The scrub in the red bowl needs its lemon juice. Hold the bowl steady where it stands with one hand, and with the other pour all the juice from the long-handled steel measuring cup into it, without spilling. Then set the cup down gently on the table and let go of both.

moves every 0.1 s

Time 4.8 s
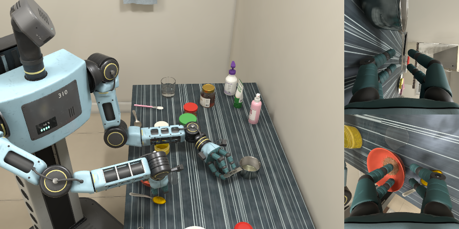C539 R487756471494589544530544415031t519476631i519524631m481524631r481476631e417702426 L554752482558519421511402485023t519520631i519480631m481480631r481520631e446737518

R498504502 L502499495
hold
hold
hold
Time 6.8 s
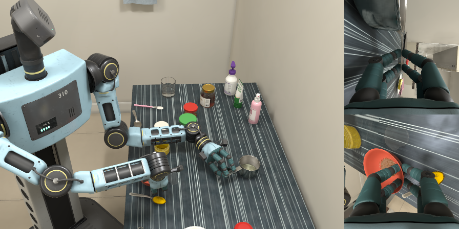C539 R487756471494590544530544415000t518492630i519506631m481507631r481493630e417702426 L554751481558518421511402485000t519506630i519494631m481494631r481506630e446737517

Rt500525484i500463469m500461469r500538470 L481473504493504494500
Rt500524485i500464470 L468471509491509494500
Rr500537471 L458473514492515495500e486503514
L453477518494520496500e489503521
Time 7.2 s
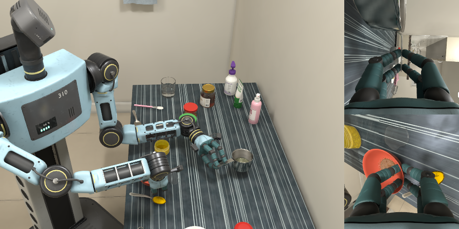C539 R487756471494590544530544415000t518493629i519505630m481507631r481494630e417702426 L544741484550508414504400494000t519506630i519494631m481494631r481506630e441738519

L452481520497523498500e493503525
L452485521499523499500e496503528
L453487520500524500500e498502528
L454488520499524502500e500501528
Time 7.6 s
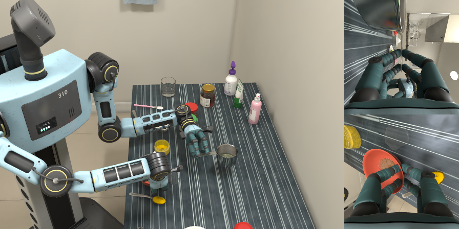C539 R487756471494590544530544415000t518493629i519505630m481507631r481494630e417702426 L527736491525506404502400494000t519506630i519494631m481494631r481506630e438739528

L455488520499524503500
L456488520500523505500e500497536
L457488520500523505500e498494545
L457489519501523506500e498491552
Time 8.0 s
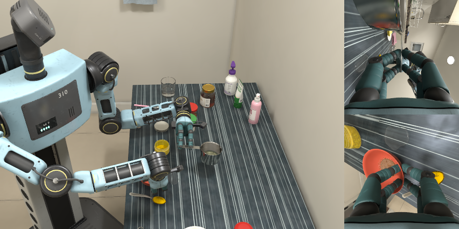C539 R487756471494590544530544415000t518493629i519505630m481507631r481494630e417702426 L512732497499507400506400493000t519506630i519494631m481494631r481506630e437738539

L457490518501523507500e498487554
L457490516502522508500e498484554
L458490514503521509500e499480552
L457491513504521510500e499476550
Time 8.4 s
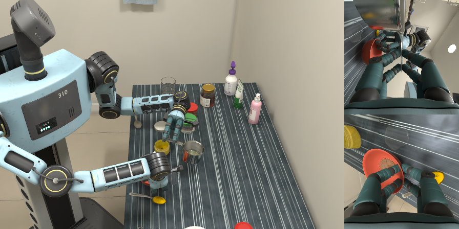C539 R487756471494590544530544415000t518493629i519505630m481507631r481494630e417702426 L497729503474508404514402488000t519506630i519494631m481494631r481506630e436733557

L456491512505521510500t500477485i500537468e500473548
L455491510505520511500e501469547
L455491507506519511500e502467545
L453491504508518512500e501467539
